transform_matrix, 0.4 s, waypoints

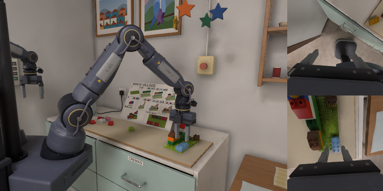R 273 -599 73, 0 -1 -100, -50 -87 0, 40. L 358 259 213, 0 0 -100, 0 -100 0, 110. Base. Camera -544 -595 400, 96 21 -17, 21 -98 0
right matrix: 0.866 -0.501 0.001 0.273 -0.501 -0.866 -0.006 -0.599 0.004 0.005 -1.000 0.073; gripper: 0.040
left matrix: 1.000 0.000 -0.002 0.358 0.000 -1.000 0.002 0.259 -0.002 -0.002 -1.000 0.213; gripper: 0.110
base: 0.000 0.000 0.000

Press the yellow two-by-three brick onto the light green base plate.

right matrix: 0.829 -0.559 0.000 0.302 -0.559 -0.829 -0.002 -0.516 0.001 0.002 -1.000 0.114
left matrix: 1.000 0.000 -0.001 0.358 0.000 -1.000 0.001 0.259 -0.001 -0.001 -1.000 0.213
